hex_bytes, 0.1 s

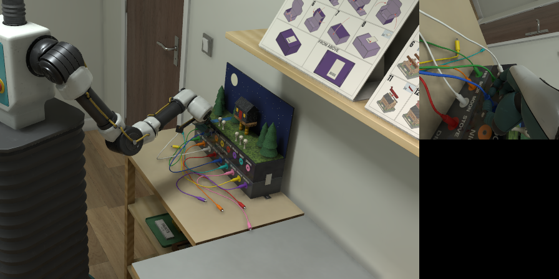R 64 962 1837, 48 83 27, -48 0 87, 1, tips 19 35 107, 19 57 108, 7 45 63, -10 43 56, -22 42 51. Base. Camera 1067, 4 47 88, 100 -8 0

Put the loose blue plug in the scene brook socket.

7F27FE812800800800FFF800800800800800800800800800800800800800800800800800800
